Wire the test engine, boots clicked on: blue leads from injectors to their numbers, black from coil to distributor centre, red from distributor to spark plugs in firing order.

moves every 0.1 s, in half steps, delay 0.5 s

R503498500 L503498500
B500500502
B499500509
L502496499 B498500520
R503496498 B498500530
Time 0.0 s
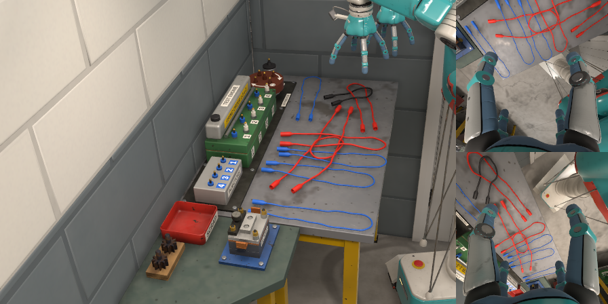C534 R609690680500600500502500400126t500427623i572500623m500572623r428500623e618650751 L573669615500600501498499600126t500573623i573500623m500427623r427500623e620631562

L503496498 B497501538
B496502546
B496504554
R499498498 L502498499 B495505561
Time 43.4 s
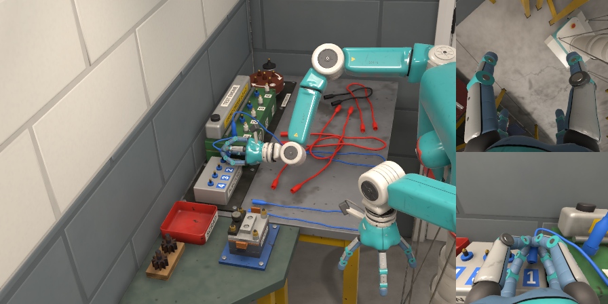C534 R474739621405504530525567570013t500493620i504500619m500519625r490500622e557684643 L557720471500600500504500600126t500573623i573500623m500427623r427500623e604655417

Rt500518488i477500480m500464475r528500479
Rt500509494i486500490m500473484r520500487
Rt500502499i495500497m500482491r511500494
Rt500496502i503500502m500491496r503500499
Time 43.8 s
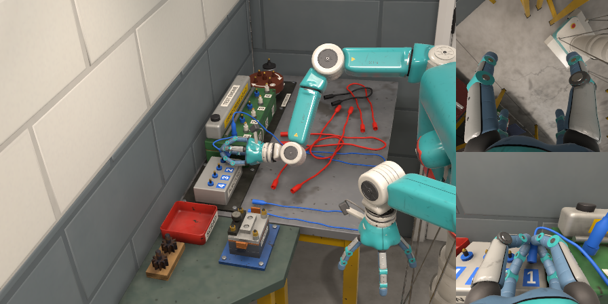C534 R474739621405504530525567570017t500489621i506500621m500519625r488500622e557684643 L557720471500600500504500600126t500573623i573500623m500427623r427500623e604655418

Rt500496501m500490496
Ri503500502
Rt500504497i495500497m500483492r510500494
Rt500513493i484500488m500472484r521500486
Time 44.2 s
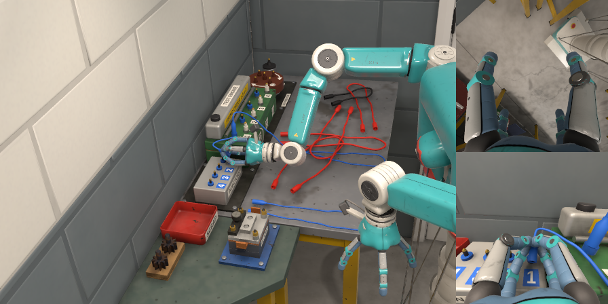C534 R474739621405504530525567570012t500493619i504500619m500518625r490500622e557684643 L557720471500600500504500600126t500573623i573500623m500427623r427500623e604655418

Rt500518488i476500480m500464475r529500478
Rt500512492i482500486m500468480r524500483
Rt500505497i491500495m500477488r515500491
Rt500498501i500500501m500487494r506500497
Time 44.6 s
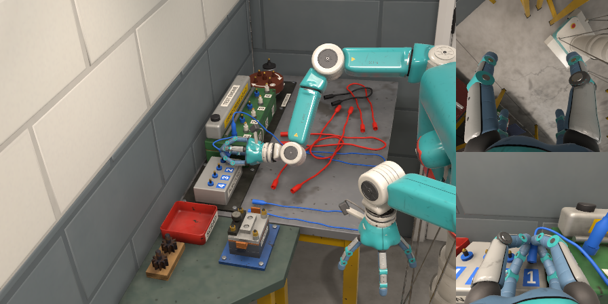C534 R474739621405504530525567570017t500489621i507500621m500519625r488500623e557684643 L557720471500600500504500600126t500573623i573500623m500427623r427500623e604655418

Rt500495502i504500503m500490496r502500499
Ri504500502
hold
Rt500509495i489500492m500478488r516500491
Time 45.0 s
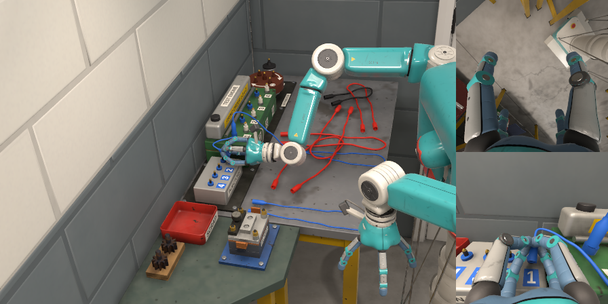C534 R474739621405504530525567570012t500493619i504500619m500519625r490500622e557684643 L557720471500600500504500600126t500573623i573500623m500427623r427500623e604655418

Rt500517490i478500483m500467479r526500482
Rt500518489i476500481m500464476r528500479
Rt500509494i486500490m500472483r521500486
Rt500502499i495500497m500481491r512500494
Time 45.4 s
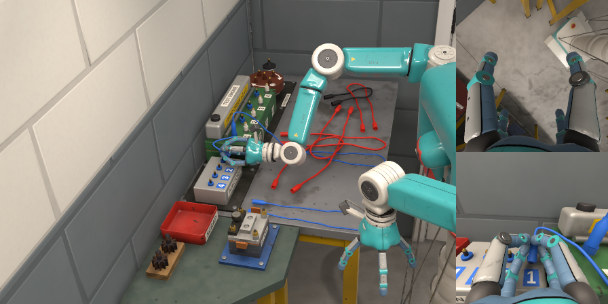C534 R474739621405504530525567570017t500488621i507500621m500519625r488500622e557684643 L557720471500600500504500600126t500573623i573500623m500427623r427500623e604655418

Rt500496502i504500503m500491497r503500499
Rt500496502
Rm500490496
Rt500502498i496500498m500485493r509500495
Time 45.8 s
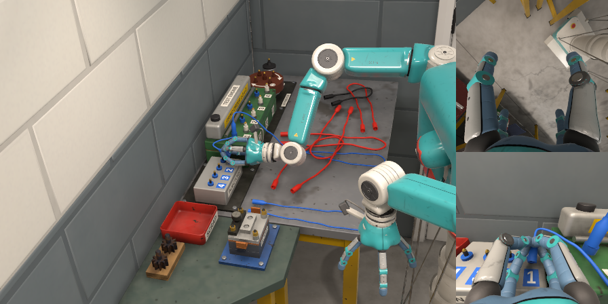C534 R474739621405504530525567570011t500494619i504500619m500518624r489500622e557684643 L557720471500600500504500600126t500573623i573500623m500427623r427500623e604655418

Rt500512493i484500489m500473485r520500488
Rt500519488i475500479m500464475r529500478
Rt500514492i481500485m500467479r525500483
Rt500506497i490500493m500476487r516500490
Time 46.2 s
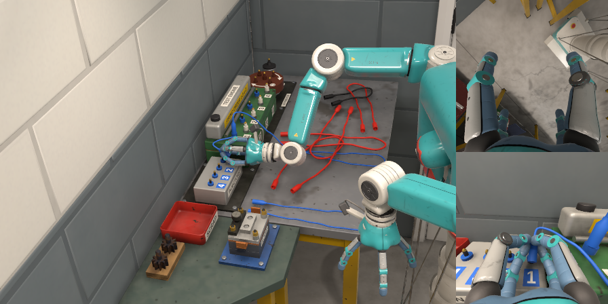C534 R474739621405504530525567570016t500489621i507500621m500519625r488500623e557684643 L557720471500600500504500600126t500573623i573500623m500427623r427500623e604655418

Rt500498501i499500500m500486494r507500497
Rt500496502i504500502m500490496r503500499
Rm500490496
Rt500498500
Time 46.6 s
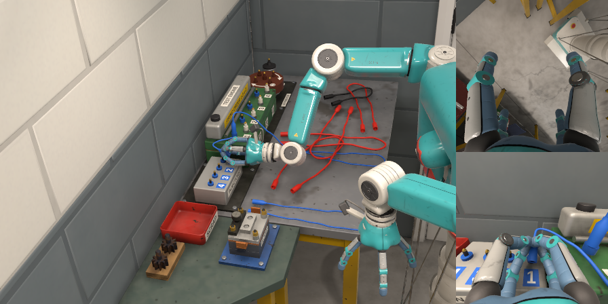C534 R474739621405504530525567570011t500494619i504500619m500518625r489500622e557684643 L557720471500600500504500600126t500573623i573500623m500427623r427500623e604655418

Rt500503498i496500498m500485493r509500495
Rt500512493i484500489m500473485r520500487
Rt500519488i475500480m500464475r529500478
Rt500514491i481500485m500467479r525500482
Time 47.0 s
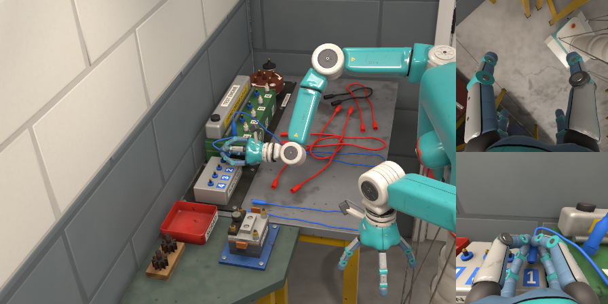C534 R474739621405504530525567570016t500490621i506500621m500519625r488500623e557684643 L557720471500600500504500600126t500573623i573500623m500427623r427500623e604655418

Rt500506496i490500493m500476487r517500490
Rt500498501i499500500m500486494r507500497
Rt500496502i503500502m500491496r503500499
Rt500497501i504500502
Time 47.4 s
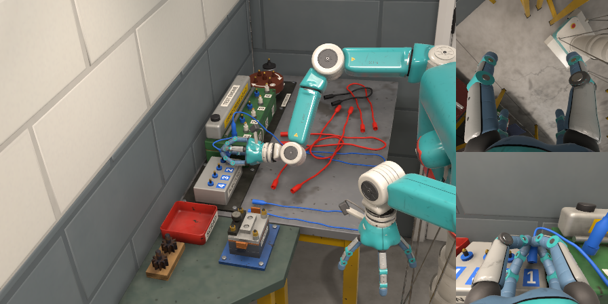C534 R474739621405504530525567570012t500493619i504500619m500518625r489500622e557684643 L557720471500600500504500600126t500573623i573500623m500427623r427500623e604655418

hold
Rt500503498i496500498m500485493r509500495
Rt500512493i484500489m500473485r520500487
Rt500518488i475500480m500464475r529500478
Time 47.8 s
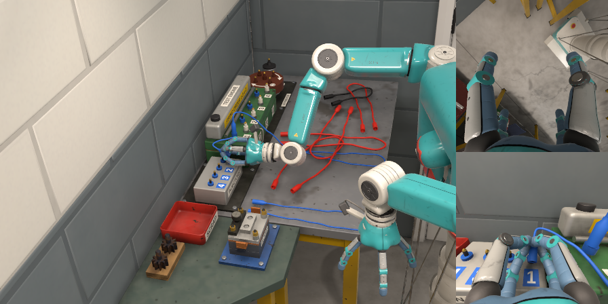C534 R474739621405504530525567570014t500491620i504500620m500519625r489500622e557684643 L557720471500600500504500600126t500573623i573500623m500427623r427500623e604655418

hold
Rt500514490i479500482
Rt500512492i481500485m500467478r527500481
Rt500505496i489500493m500475486r519500489
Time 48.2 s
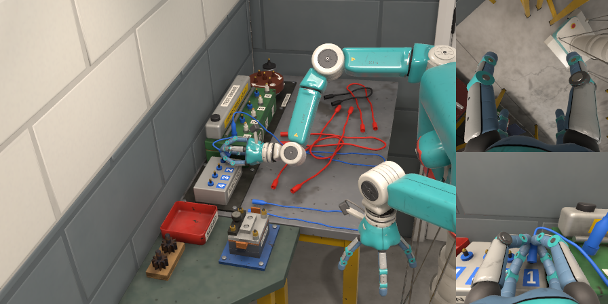C534 R474739621405504530525567570015t500490620i506500620m500519625r488500622e557684643 L557720471500600500504500600126t500573623i573500623m500427623r427500623e604655418

Rt500499500i498500499m500484493r510500495
Rt500495502i504500503m500491497r503500499
Ri505500503m500491496
Rt500497501
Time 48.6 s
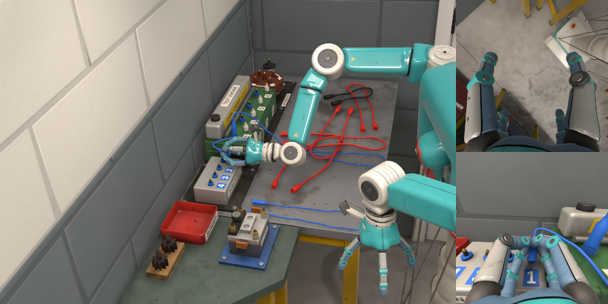C534 R474739621405504530525567570010t500494618i504500619m500518624r489500622e557684643 L557720471500600500504500600126t500573623i573500623m500427623r427500623e604655418

Rt500504498i495500497m500483492r510500494
Rt500513493i482500488m500472484r521500486
Rt500519488i474500479m500464475r529500478
Rt500513492i481500485m500468479r524500483
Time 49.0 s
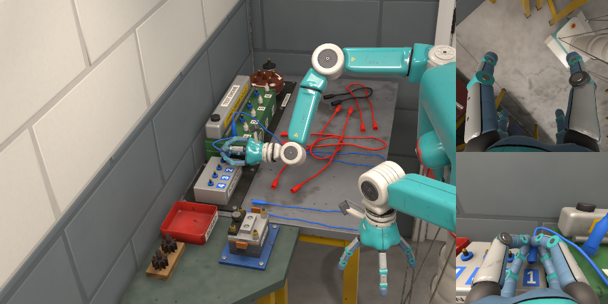C534 R474739621405504530525567570016t500490620i506500621m500519625r488500623e557684643 L557720471500600500504500600126t500573623i573500623m500427623r427500623e604655418

Rt500505498i490500494m500477488r516500491
Rt500498501i499500500m500487494r506500497
Rt500496502i503500502m500491496r503500499
hold
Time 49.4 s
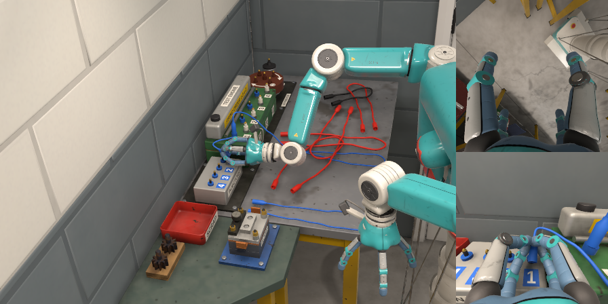C534 R474739621405504530525567570012t500493619i504500620m500518625r489500622e557684643 L557720471500600500504500600126t500573623i573500623m500427623r427500623e604655418

Ri502500501
Rt500503498i495500497m500483493r510500495
Rt500512493i483500488m500472484r521500487
Rt500518488i476500480m500464475r529500478
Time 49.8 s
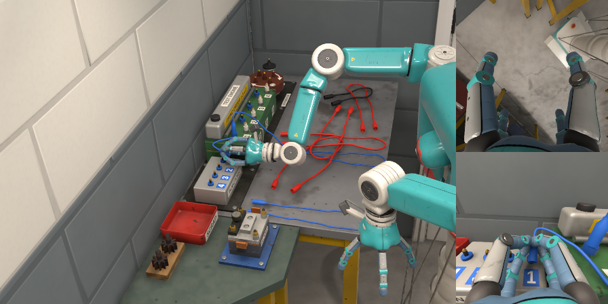C534 R474739621405504530525567570014t500491620i505500620m500519625r489500622e557684643 L557720471500600500504500600126t500573623i573500623m500427623r427500623e604655418

Rt500513492i482500486m500468480r524500483
Rt500505497i491500494m500477488r516500491
Rt500498501i501500501m500487495r506500497
Rt500495501i504500502m500491496r503500498
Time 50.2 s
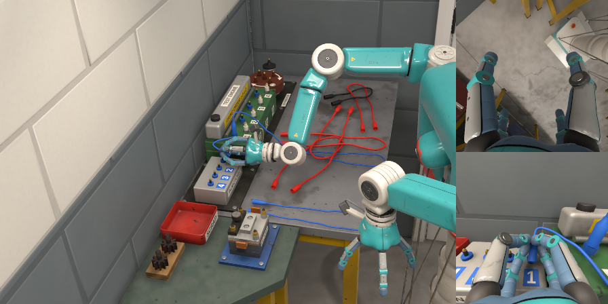C534 R474739621405504530525567570014t500491620i505500621m500519625r489500622e557684643 L557720471500600500504500600126t500573623i573500623m500427623r427500623e604655418

Ri504500502
Rr504500498
Rt500509496i489500493m500478488r516500491
Rt500517490i478500483m500468479r526500482
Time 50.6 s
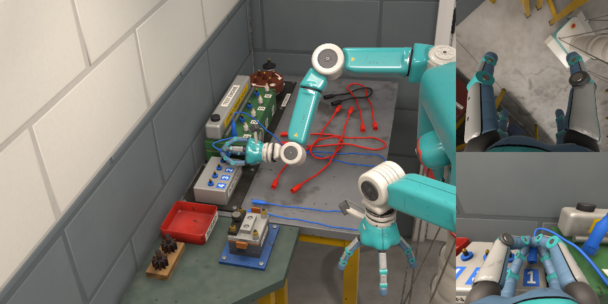C534 R474739621405504530525567570012t500492619i504500619m500518625r489500622e557684643 L557720471500600500504500600126t500573623i573500623m500427623r427500623e604655418

Rt500518489i477500481m500465475r529500479
Rt500510494i484500488m500471482r523500485
Rt500503498i493500496m500480490r514500492
Rt500496502i502500502m500490496r504500498
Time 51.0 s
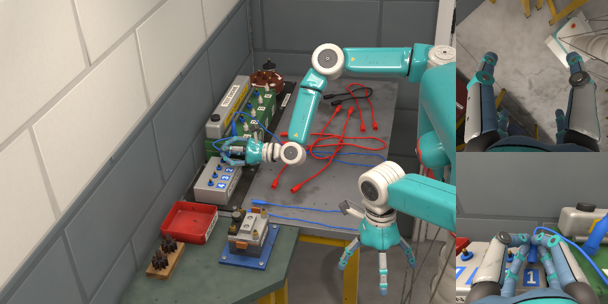C534 R474739621405504530525567570017t500488620i507500621m500519625r488500622e557684643 L557720471500600500504500600126t500573623i573500623m500427623r427500623e604655418

Rt500496502i504500503m500491497r503500499
Rt500497501m500490496
Rt500501499i500500499m500487494r507500497
Rt500510494i487500491m500476487r519500489
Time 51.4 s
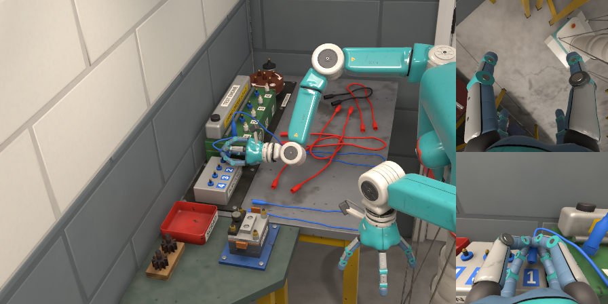C534 R474739621405504530525567570011t500493619i504500619m500518624r489500622e557684643 L557720471500600500504500600126t500573623i573500623m500427623r427500623e604655418

Rt500518489i477500481m500466477r528500479
Rt500515490i479500483r527500480
Rt500507496i488500492m500475486r519500488
Rt500499500i497500499m500484493r509500495
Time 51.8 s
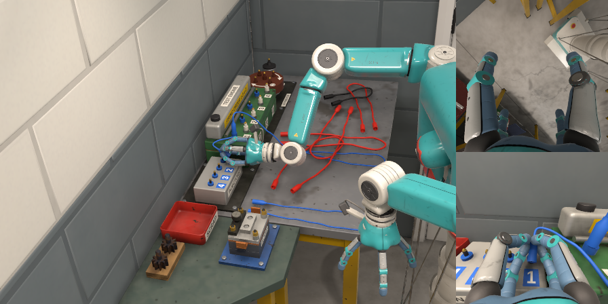C534 R474739621405504530525567570016t500489621i507500622m500519625r487500623e557684643 L557720471500600500504500600126t500573623i573500623m500427623r427500623e604655418

Rt500496502i504500502m500491496r503500498
Rt500496501i504500502
Rt500498501i503500502r504500498
Rt500505497i493500496m500481491r513500493
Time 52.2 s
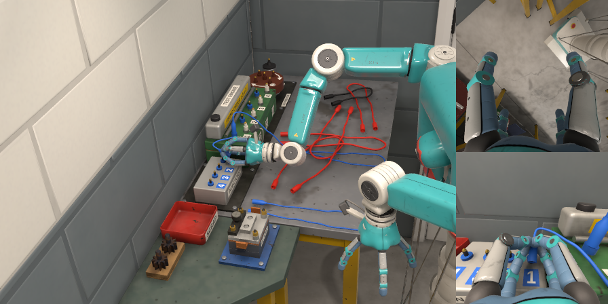C534 R474739621405504530525567570011t500493619i504500619m500518624r489500622e557684643 L557720471500600500504500600126t500573623i573500623m500427623r427500623e604655418

Rt500514492i481500487m500471483r524500485
Rt500518488i476500480m500465475r529500478
Rt500511493i484500488m500470482r523500485
Rt500503498i493500496m500479490r514500492
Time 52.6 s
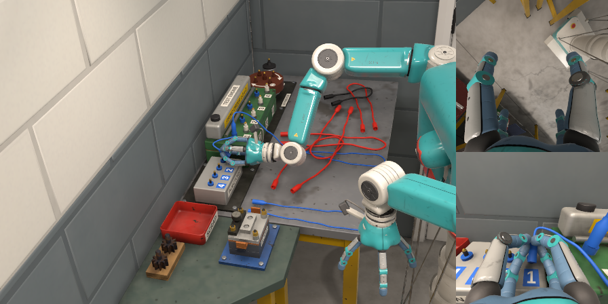C534 R474739621405504530525567570016t500489620i507500621m500519625r487500623e557684643 L557720471500600500504500600126t500573623i573500623m500427623r427500623e604655418

Rt500496502i503500502m500490496r505500498
Rt500496502i504500503m500491497r503500499
Rt500497501i504500502m500490496
Rt500500499i500500499m500487495r507500497
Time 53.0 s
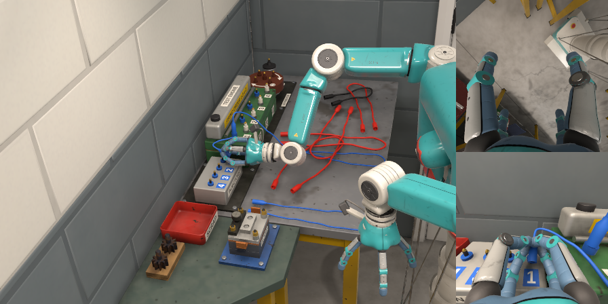C534 R474739621405504530525567570011t500493618i503500619m500518624r489500622e557684643 L557720471500600500504500600126t500573623i573500623m500427623r427500623e604655418

Rt500510495i487500491m500476487r519500489
Rt500518489i477500481m500466476r528500479
R501488502t500517489i478500482m500465475r529500478
R503474500t500508495i487500491m500473484r520500487
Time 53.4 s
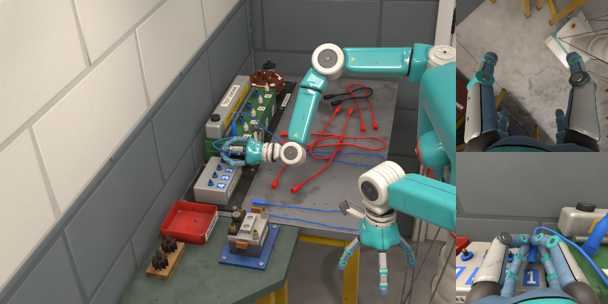C534 R474739621405504530525567570016t500489621i506500621m500519625r488500623e557684643 L557720471500600500504500600126t500573623i573500623m500427623r427500623e604655418

R518460491496502495500t500501499i496500498m500483491r511500493
R543454480494502489500t500495502i504500503m500491496r503500498
R565464470489504483500
R582486463483506475500i504500502m500490496
